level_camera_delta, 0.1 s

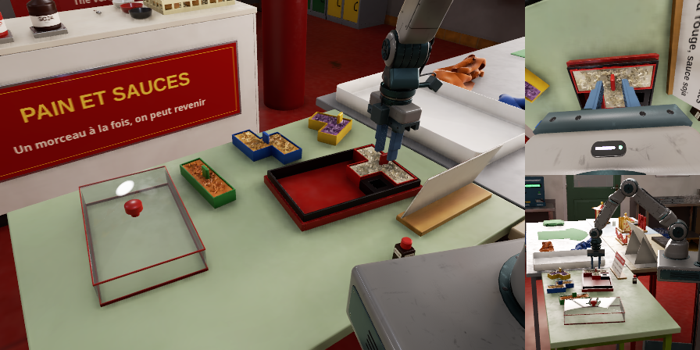R 262 466 778, -2 100 0, 40 1 -92, 33. Base. Camera 536, -1 56 83, 100 2 0

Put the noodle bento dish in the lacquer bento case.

R477471511500483500500 B500500500
